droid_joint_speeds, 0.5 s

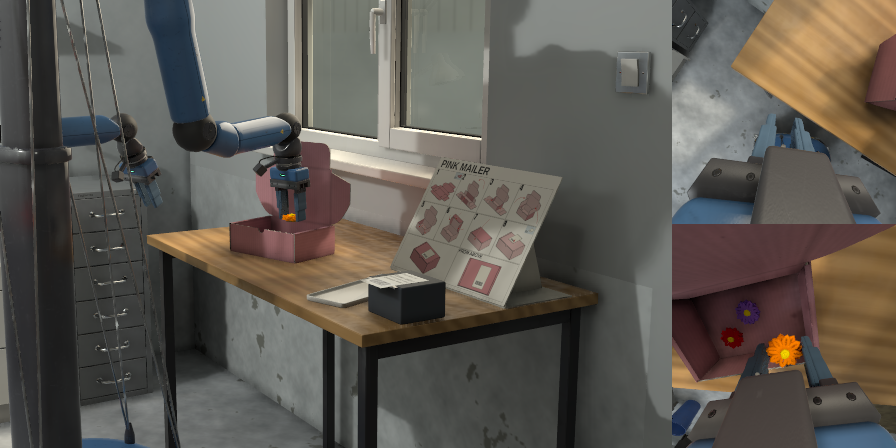R joints 1 6 87 -1 -89 5, 495 -224 871, 8 -2 -100, -10 -99 1, 48. L joints -16 -23 114 -8 -67 17, 381 160 886, 43 1 -90, 0 -100 0, 24. Torso joints 803. Base. Camera -1459 -1775 1312, 80 58 -18, 59 -81 0

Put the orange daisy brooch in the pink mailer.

[-0.04, 0.09, -0.57, 0.00, 0.47, 0.01, 0.59, 0.01, 0.00, 0.00, 0.00, 0.00, -0.01, 0.74, 0.000, 0.000, 0.000, 0.000]
